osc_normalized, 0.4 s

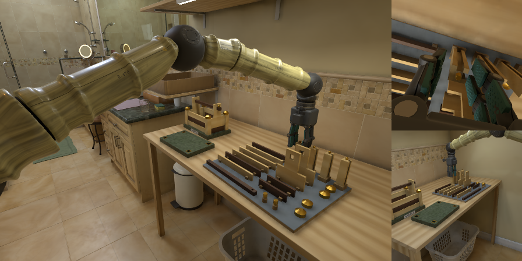R 580 -1018 117, 0 0 -100, -84 -54 0, 44. Base. Camera -202 -610 491, 93 0 -36, -1 -100 -3

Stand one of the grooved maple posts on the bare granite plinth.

[-0.002, -0.010, -0.014, 0.000, 0.000, 0.000, 0.23, 0.000, 0.000, 0.000]
